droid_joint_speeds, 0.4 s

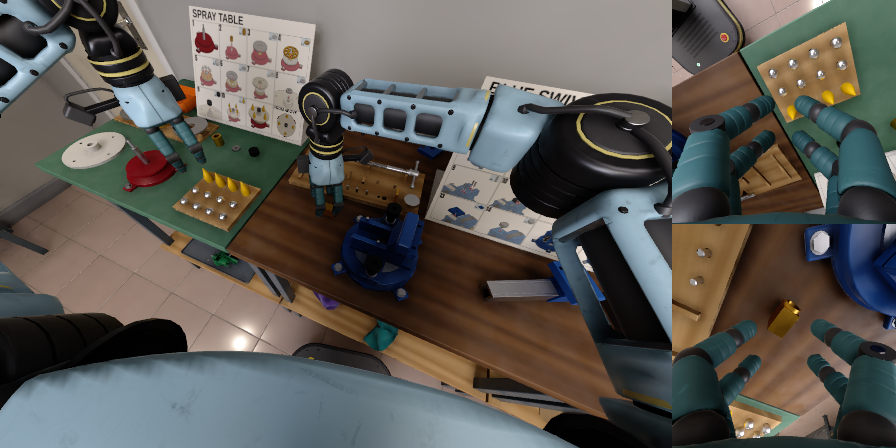R joints 102 -3 -100 72 -71 82 49, 441 103 62, -6 5 -100, -92 -40 3, 45, tips 18 -31 131, 19 31 131, -19 31 131, -19 -30 131. L joints 106 77 -81 111 -77 111 89, 399 350 181, 0 0 -100, 62 79 0, 16, tips 19 17 131, 19 -16 131, -19 -16 131, -19 16 131. Torso joints 618. Base. Camera 123 16 456, 55 10 -83, 19 -98 0

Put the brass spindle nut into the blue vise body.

[-0.05, -0.24, 0.05, -0.37, 0.03, 0.39, -1.18, 0.59, 0.000, 0.000, 0.000, 0.000, 0.000, 0.000, 0.000, 0.000, 0.000, 0.000, 0.000, 0.000, 0.00, 0.00, 0.00, 0.00, 0.00, 0.00, 0.00, 0.86, 0.000, 0.000, 0.000, 0.000, 0.000, 0.000, 0.000, 0.000, 0.000, 0.000, 0.000, 0.000, 0.000, 0.000, 0.000, 0.000]
